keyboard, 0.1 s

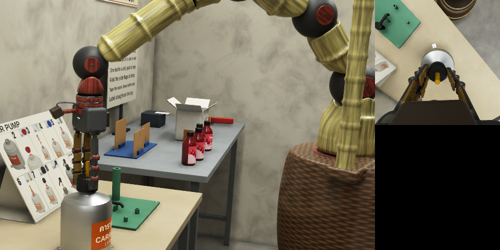R -222 360 1186, 0 100 0, 57 0 -82, 50. Camera 1297, 1 18 98, 100 -6 0

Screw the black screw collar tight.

> z10
